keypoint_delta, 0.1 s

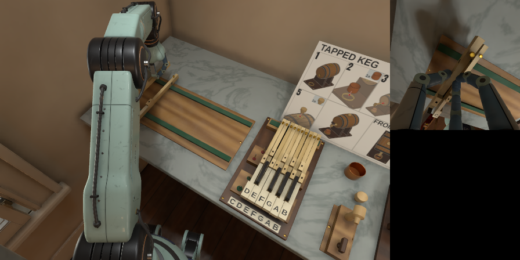R -169 671 711, 0 100 0, 83 0 -55, 6, tips 0 -16 146, 4 7 143, -6 7 143. Base. Camera 743, -2 84 55, 100 2 0

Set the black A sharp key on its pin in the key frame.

R516482489491500506507500495t500524486i478484481m522484481 B500500500
